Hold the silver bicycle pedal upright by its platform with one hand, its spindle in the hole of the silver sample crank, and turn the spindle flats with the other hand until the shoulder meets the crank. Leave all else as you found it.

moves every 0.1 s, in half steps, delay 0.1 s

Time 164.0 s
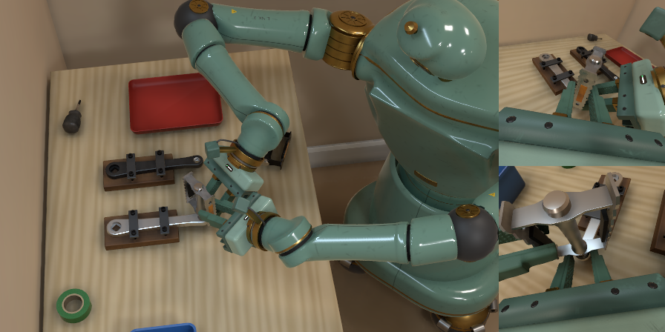C555 R471848464449571452432500573027e467805555 L473832458425538554559500581023e585799422

R496498505501420498500 L514492522500470500500
R496498503501422498500 L508494524500468500500
R497496501498430499500 L505496522502468501500
R497496501496446498500 L503498517502472501500
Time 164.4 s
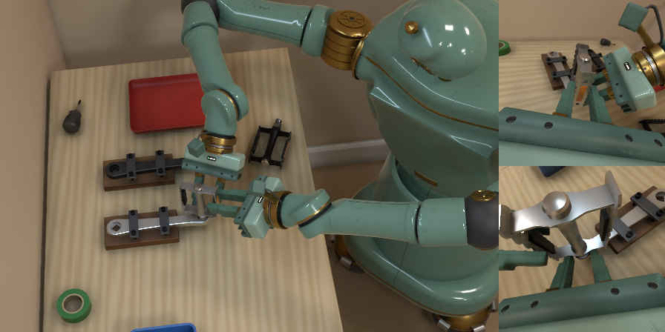C555 R470848464483572432403499523027e470812573 L476832462415538536539500592023e588789423

R498498499498468499500 L501500507500484500508
hold
hold
L503500499500500500508
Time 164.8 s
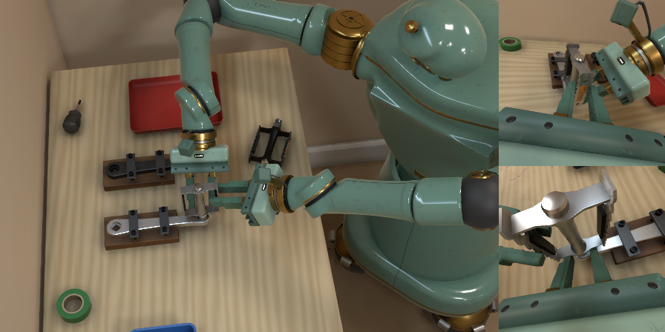C555 R469847465501570429400500498027e470814575 L476832464411537525527500596022e587784427

hold
hold
R501500498500500500482
L500500500
hold
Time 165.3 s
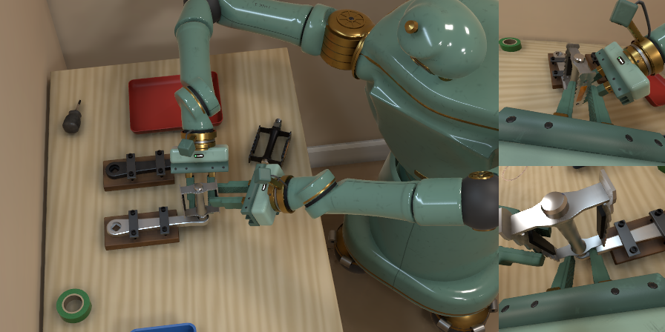C555 R469847465501570429400500498018e470814575 L476832464411537525527500596022e587784427

R503498495
R503498495500510500500 L502498496500504500500
R503498495500528500500 L502498492500514500500
R504500495499548502500e496488489 L500498487502524501500
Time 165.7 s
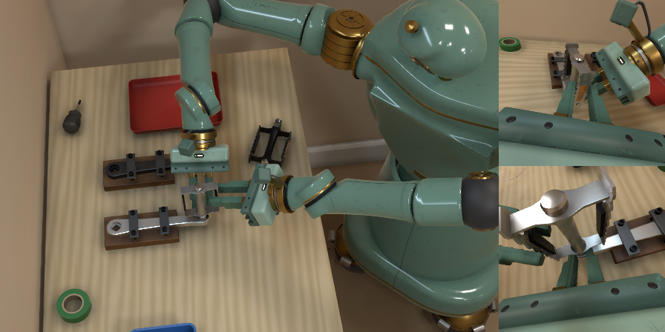C555 R469847465500571429400500500015e470814575 L476832464411537526528500596022e587784427

R505500494499564502500 L498498481502530501500
R505498494497572501500 L496498476500530500500
R503498493497576501500 L489498477500528500500
R504498491496580500500e486456398 L483500481500528500508
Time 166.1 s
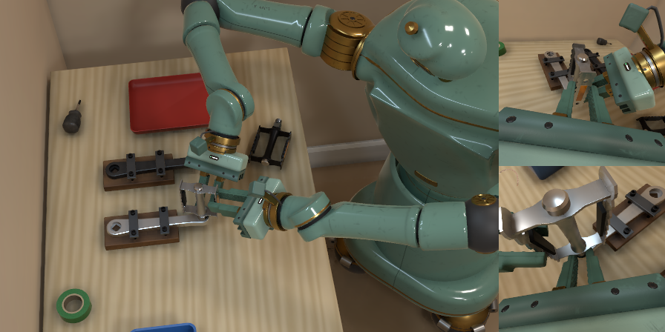C555 R471848465465571439413499549015e468809565 L476832460420538546550500587023e588795420

R502498490495580502500 L478502485500530500500
R502496492496578503500 L478502490500530500500
R500498491496578503500 L476504495502528501500
R500498491496574503500 L477504498500526500500
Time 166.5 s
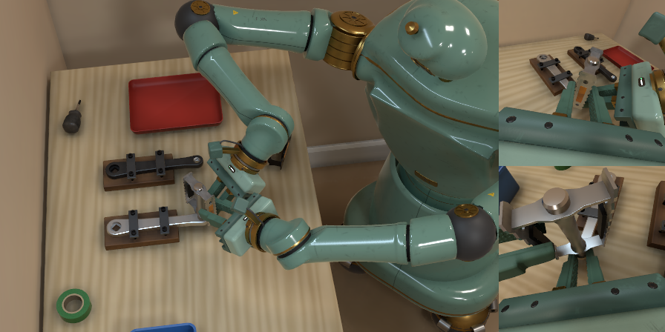C555 R472848464437572469455499589015e470797539 L472832457432538563568500574023e579804426

R499496493496560503500 L478506500501522498508
R498496495496542503500 L487502505500516500508
R496496498496522503500 L494498508
R496496498 L494498508500500500508
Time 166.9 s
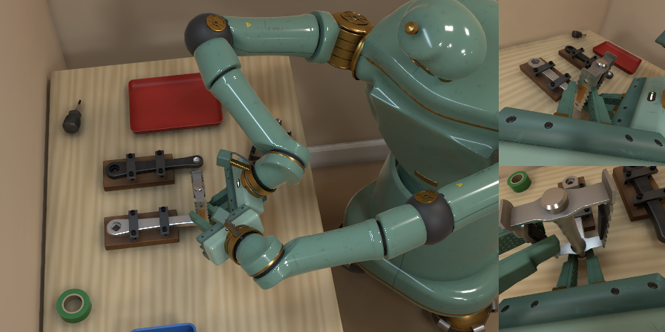C555 R472849463430571493491500600015e475790527 L469832456442537573578499563021e570812439

L494498508500498500500
hold
hold
hold
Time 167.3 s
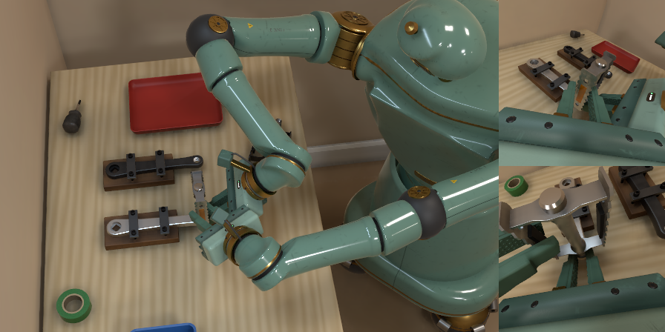C555 R472849463430571494493501600015e476790526 L469832456443537573578499562021e568814441

R496496498502502501512
L495500506
hold
hold
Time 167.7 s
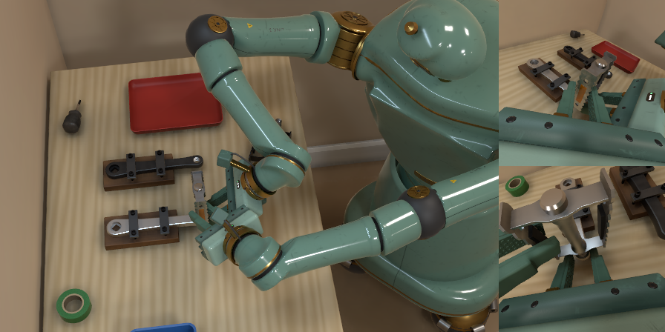C555 R472849463430571494493501600027e475790527 L469832456443537573578499562021e568814441

R497496501502498501500 L496502505497496501500
R499496502504480502500 L500502504498490499500
R499496502503458499500 L510498507498482499500
R501498503503438499500 L523494509500476500508
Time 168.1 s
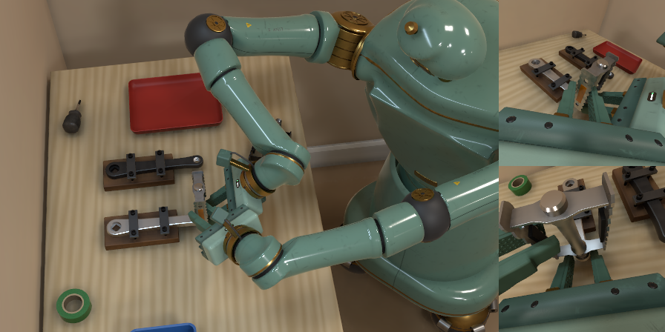C555 R471848463430570487482500598027e472794532 L468833456439537570575500566020e574809432

R500498504501426498500 L528492511500472500500
R499498506501422498500 L529490514502472501500
R497498505500418500500e493554630 L527490517502472501508
R498498504500418500500 L524490520502472501500
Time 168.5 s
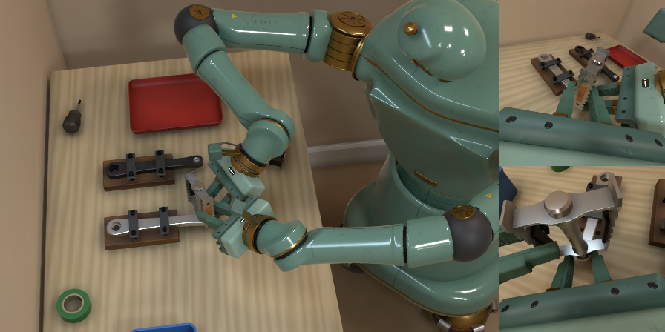C555 R471849464444571458440500580027e467804550 L472833457427538557562500579023e584801422

R498496504500418500500 L520490523502472501508
R498500504501420498500 L513494524503470499500
R498498504501424498500 L508496521501468498500
R497496501498436499500 L504498520500470500500
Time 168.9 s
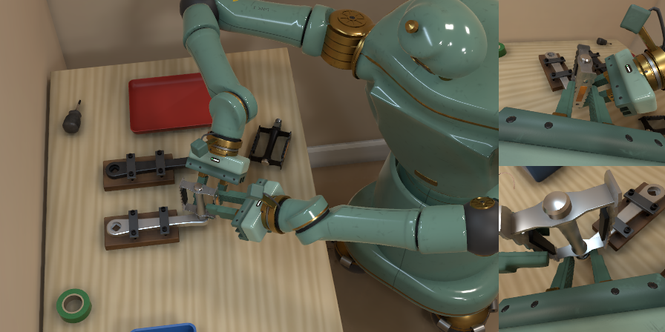C555 R470848464481572433404500527027e470812573 L476832461415537538541499591023e588789423

R496496498498454499500 L502500514500476500500
R499498497498474499500 L502500505500486500508
hold
hold
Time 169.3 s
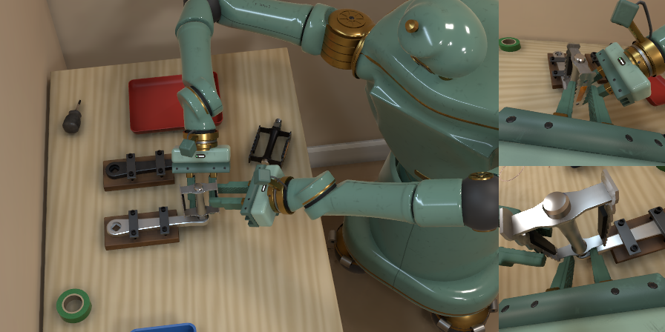C555 R470847465501571429400500499027e470813575 L476832464411537525527500596022e587784427

hold
L502500501
hold
L502500501500500500508
hold
R500500496500502500485
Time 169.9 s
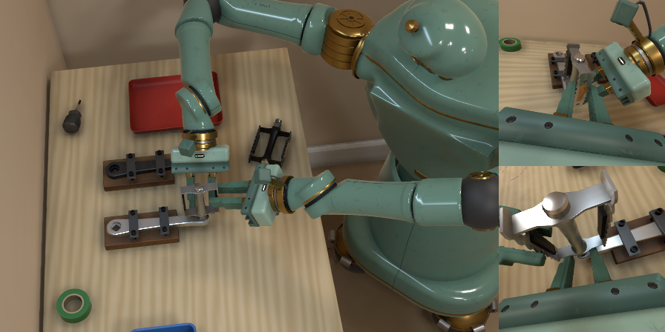C555 R470847465501571429400500499027e470814575 L476832464411537525527500596022e587784427

hold
R501500494
R502500492500514500500 L502498496501508498500
R503502493500532500500 L503498490501518498500
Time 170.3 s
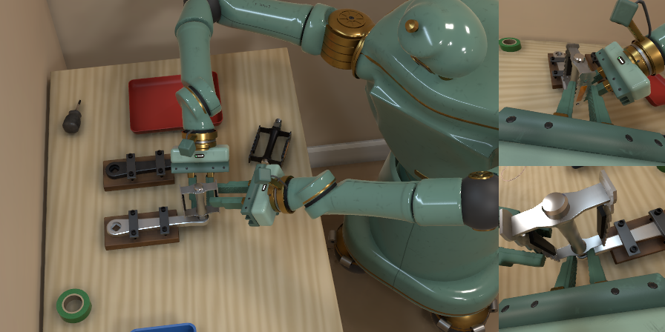C555 R470847465498571429400500502018e470813575 L476832464411538527530500596022e587785426

R503502493499554502490 L501498485502526501500
R503502493499570502500 L499498479502530501500
R502500492497578501500e484474431 L493498477500530500500
R502500492497580501500e484464408 L487500476500528500500
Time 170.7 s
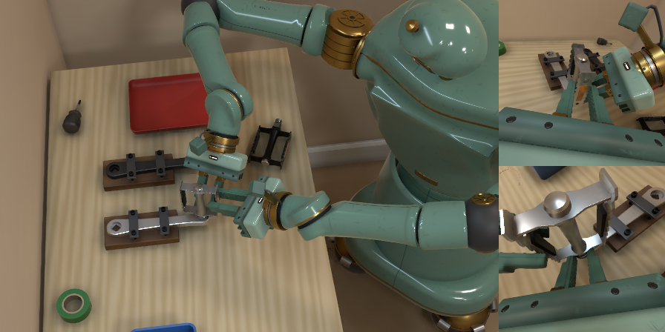C555 R470848465471571436409499541018e469812571 L476832461419538544547500588023e588792421

R500500491496580500500e491456389 L481500480500528500508e477556502
R500500491495578502500 L476502484500528500500e467554518
R498500490495578502500 L475504492502528501500e454548536
R498500490496578503500 L473504496502528501500
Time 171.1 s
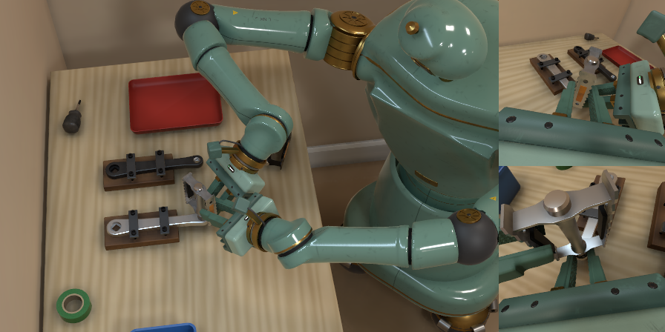C555 R471848464440571464448499585019e468803549 L473832457430538560565500576023e584802422

R497498492496568503500 L474506499500526500500
R496498494496554503500 L481506502500520500508
R495498496495532502500 L490500506500512500508
hold
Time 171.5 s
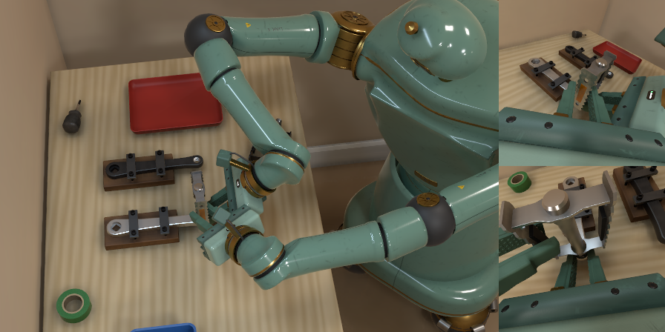C555 R472849463430571494492501600018e475791527 L469832456443537573578499562021e569814440

R494498499501506503500
L494500508
hold
hold
R498498499502504501510
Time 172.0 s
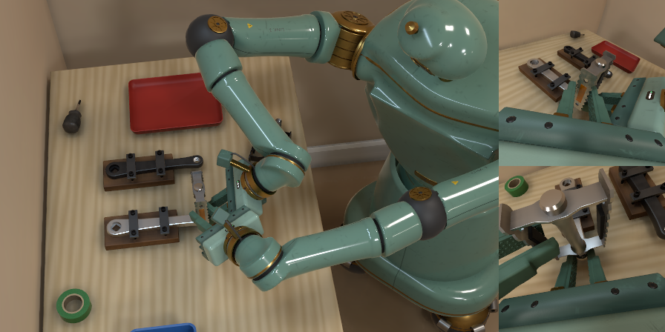C555 R472849463430571494493501600018e475790527 L469832456442537573579500562021e569814441

R500498500504500502509 L494500508498496499500
R500498500504484502500 L497502505498490499500
R502498501504464502500 L505500507498484499500
R501496503502444501500 L516496508500478500508
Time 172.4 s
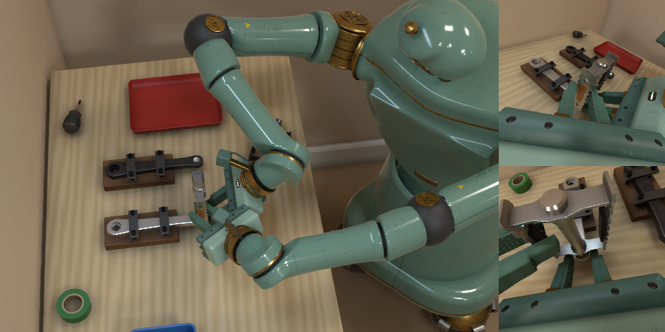C555 R471849463430571488484501599027e474791528 L469833456439537570576500565021e571812437

R499498506503430499500 L524492509500474500500
R497498505501422498500 L527490513500472500500
R497498505500420500500 L528490516502472501508
R497498505500418500500 L526490519502472501500
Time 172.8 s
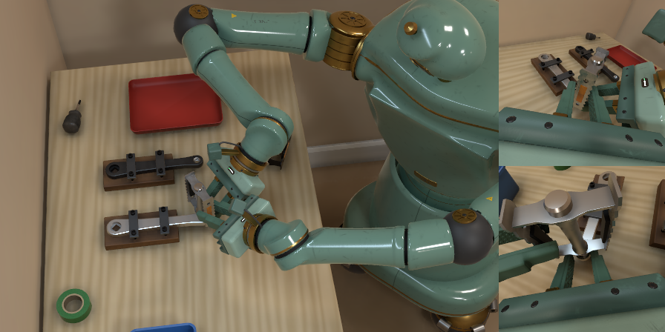C555 R471849464445571456438500578027e468804548 L472833457427538557561500579023e583803422

R499498506500418500500 L521492521502470501508
R498498504501418498500 L516494523503470499500
R496498503501420498500 L509496522501468498500
R497498501498432499500 L504498520500470500500
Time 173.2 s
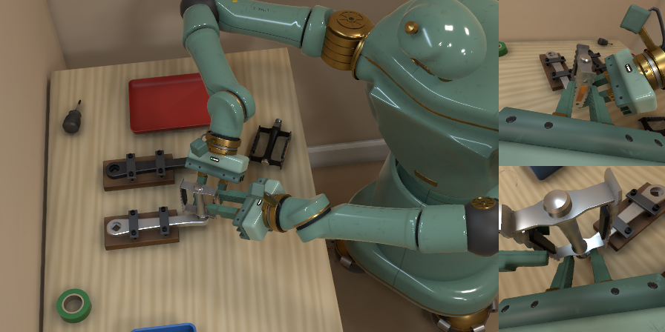C555 R470848464478571434405500531027e469813570 L476832461416537539542500591023e588793421

R496496500498448499500e506500520 L503498517500474500500
R498498499498470499500 L501500507500484500500
L501500503500494500508
hold
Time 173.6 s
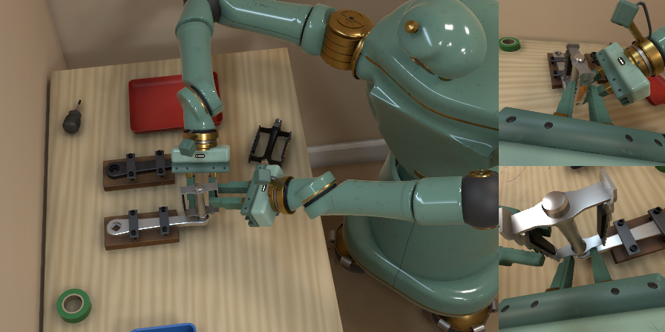C555 R470847465500570429400500500027e470814575 L476832464411537526528500596022e587783428

hold
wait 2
R502500496500500500482
hold
L501500498
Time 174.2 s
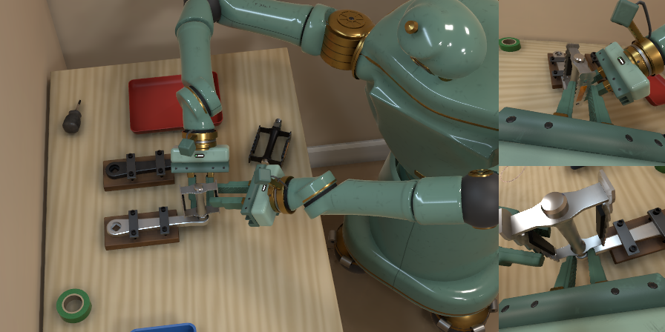C555 R469847465500570429400500500017e470814576 L476832464411537526528500596022e587783428

L502500496500498500508
R503500495500508500500 L500500496500502500500
R503500495500520500500 L501500494500512500500
R503500495500530500500 L501498489500518500500
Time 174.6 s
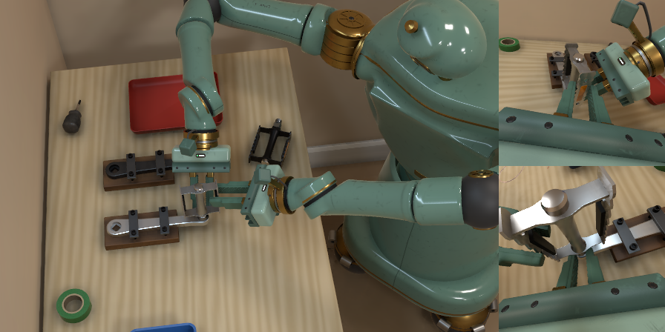C555 R470848465495571429400500506015e470813575 L476832464412537530532500595022e587785426

R503498495500534500500 L500498487500518500500
R503498495500534500500 L500498487500516500500
R503498493497532501500 L498498486502512501500
R503498493497534501500 L497498488502510501500
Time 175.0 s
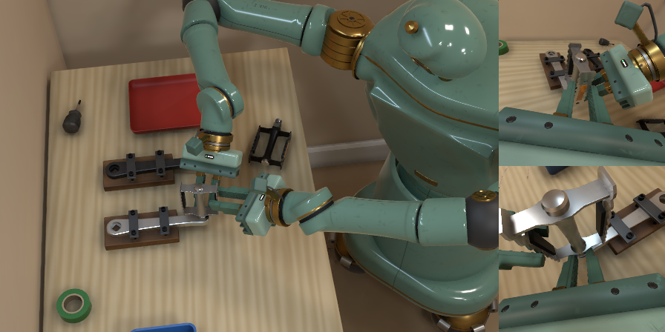C555 R470848465479571433405499530015e470813573 L476832462417538541544500590022e589792421

R503498495497534501500 L495498487500510500500
R503498495498534499500 L495498487500510500508
R503498495498534499500 L493498486500510500500
R502498492497534501500 L493498488500510500500
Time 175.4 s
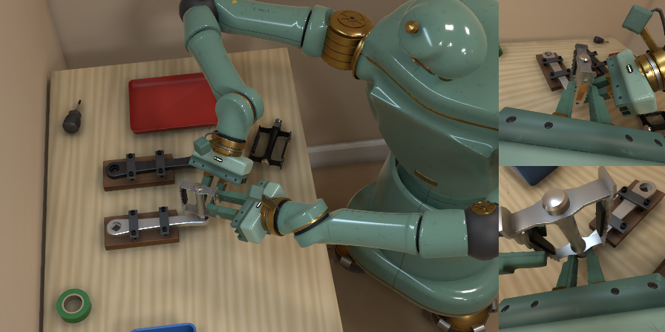C555 R471848465465571439413500550016e468811568 L476832460420538547551500586023e588795420

R502496492497532501500e495476455 L491500491500512500500
R501496494497526501500e497482461 L494500495
L496500498502504501500
hold
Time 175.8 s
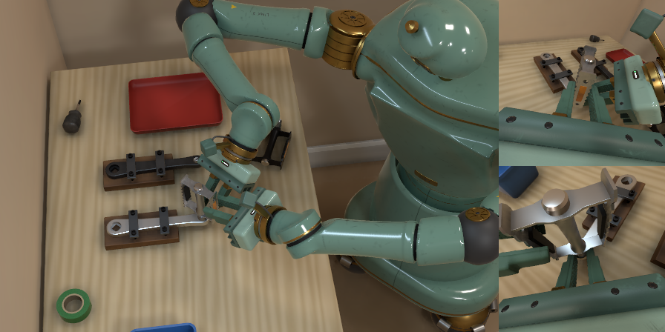C555 R471848465453571448425499567017e467808559 L475832458423537552556500583023e587799420

hold
hold
R500496496497502501511
hold
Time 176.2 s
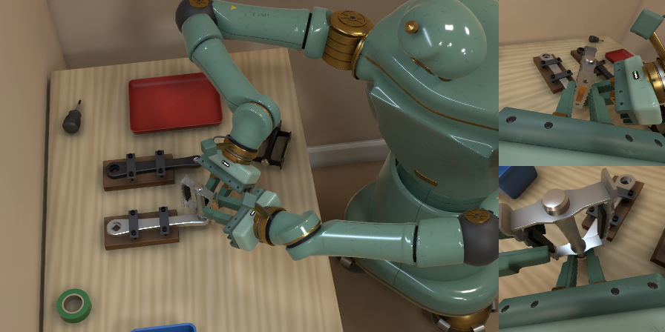C555 R471848465453571448426499567017e467808559 L474832458424537553557500582023e587800420

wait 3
R500498500
hold
hold
R517490519501498498500 L501500503501500498519
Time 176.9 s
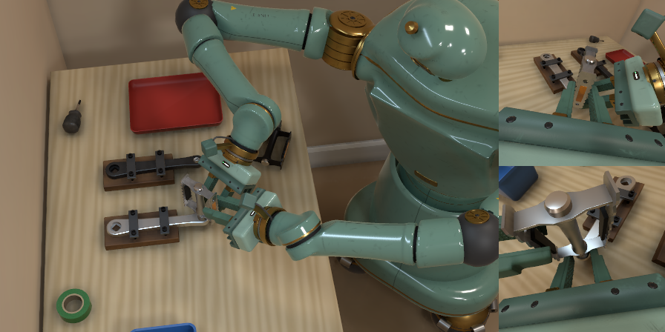C555 R471848464452571448426500567027e467808558 L474832458424537553557500582023e587800420

R531478541502496496500 L504498500
R532464558511492492500 L522486486
R523454564518486484500 L541476471
R509452560525480481500 L556468456
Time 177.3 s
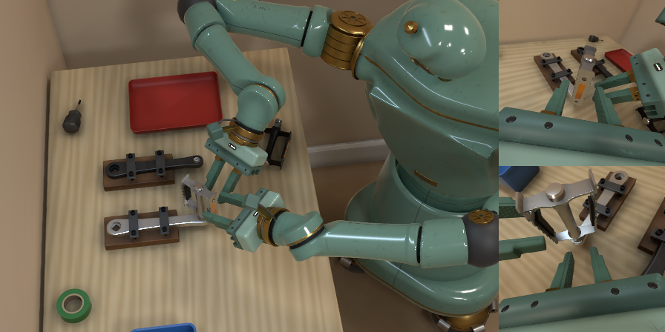C555 R476842475460576450422500563028e469806568 L479830455424537553557499582042e591798417

R495452557525480481500 L564462453
R484454552520482485500 L561462456
R476458546516486490500 L551466462
R472466540512492493500 L541472469
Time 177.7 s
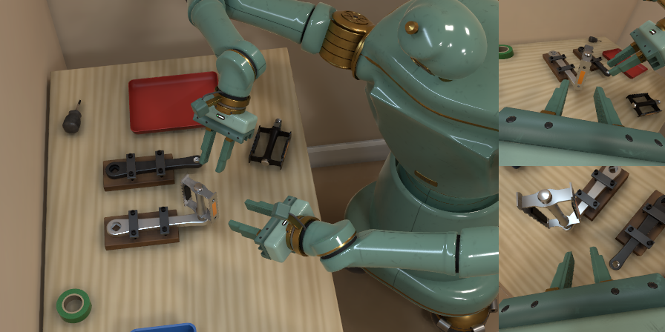C555 R473832485474586457414500552028e472805576 L491823447424537553557499582042e603792410

R474474532 L534478476
R485484517 L519488487
R495494506
R499498502 L502498501
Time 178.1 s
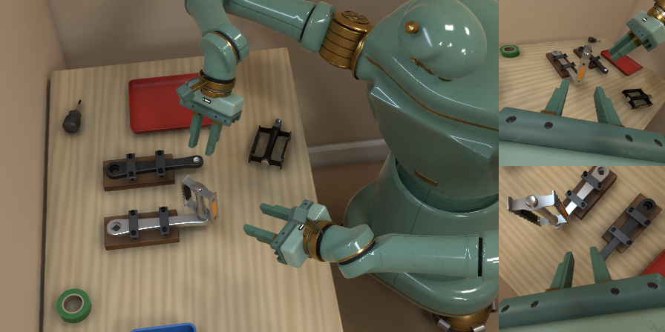C555 R470829489476588459414500550028e473805579 L495820443424537553557499582042e608790409

hold
hold
hold
hold
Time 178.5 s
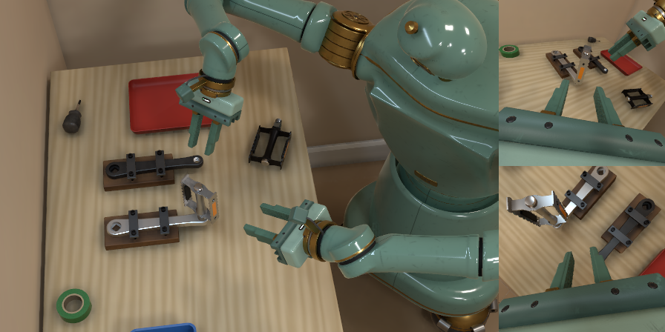C555 R470829489476588459414500551028e473805579 L495820443424537553557499582042e608790409

hold
hold
hold
hold
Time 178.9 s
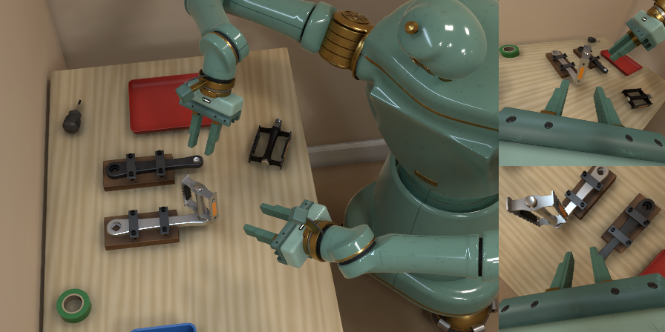C555 R470829489476588459414500551028e473805579 L495820443424537553557499582042e608790409

hold
hold
hold
hold
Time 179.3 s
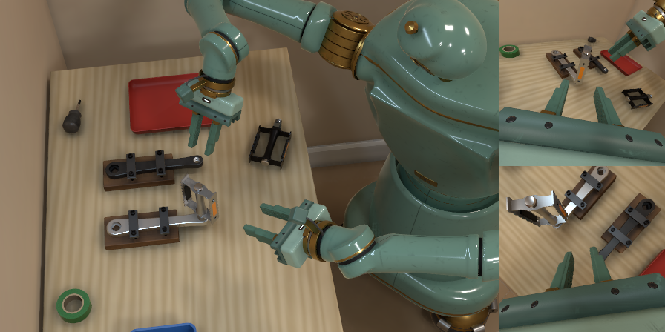C555 R470829489476588459414500551028e473805579 L495820443424537553557499582042e608790409

done
